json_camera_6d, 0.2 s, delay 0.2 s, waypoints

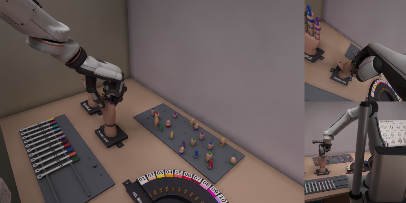R -161 1 710, -1 84 55, 80 -32 50, 19, tips 21 48 176, 33 88 178, 8 89 178, -15 60 79, -31 59 73. Base. Camera 548, 2 -84 -54
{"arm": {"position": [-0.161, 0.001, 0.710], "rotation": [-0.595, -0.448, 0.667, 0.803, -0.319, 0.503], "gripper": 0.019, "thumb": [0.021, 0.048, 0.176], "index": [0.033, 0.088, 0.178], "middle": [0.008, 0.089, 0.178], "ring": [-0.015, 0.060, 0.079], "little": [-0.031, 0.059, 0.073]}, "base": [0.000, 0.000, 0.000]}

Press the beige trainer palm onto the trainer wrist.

{"arm": {"position": [-0.161, 0.004, 0.713], "rotation": [-0.603, -0.439, 0.666, 0.798, -0.323, 0.509], "gripper": 0.004, "thumb": [0.023, 0.071, 0.168], "index": [0.032, 0.077, 0.174], "middle": [0.008, 0.078, 0.173], "ring": [-0.014, 0.060, 0.079], "little": [-0.030, 0.058, 0.073]}, "base": [0.000, 0.000, 0.000]}
